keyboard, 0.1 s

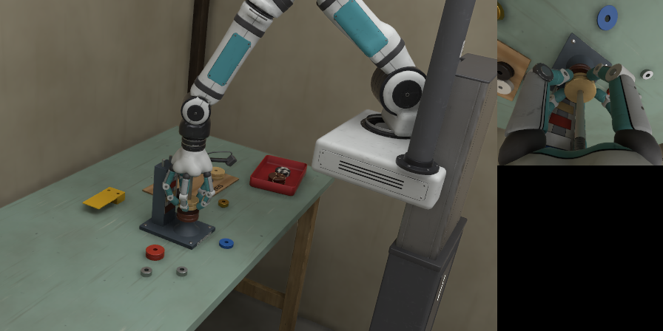R -72 689 1278, 0 100 0, -72 0 -70, 47, tips 0 -31 146, 30 -10 146, 19 26 146, -19 26 146, -30 -10 146. Camera 789, 5 41 91, 99 -12 0

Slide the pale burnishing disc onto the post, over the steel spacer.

> d1 r1 e1
